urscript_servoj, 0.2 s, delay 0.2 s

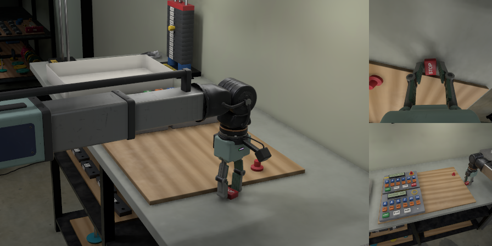R joints -4 89 144 144 0 -89 78, 797 49 21, 0 0 -100, -96 -28 0, 38. Torso joints 617. Base. Camera 169 -889 618, 44 82 -36, 89 -46 3
servoj([-0.0642, 1.5600, 0.144, 0.144, 0.0025, -1.5587, 1.3554])
rq_move(155)
set_torso([0.617])
set_base([0.000, 0.000, 0.0000])

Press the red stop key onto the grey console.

servoj([-0.0643, 1.5573, 0.144, 0.144, 0.0026, -1.5560, 1.3642])
rq_move(255)
set_base([0.000, 0.000, -0.0001])
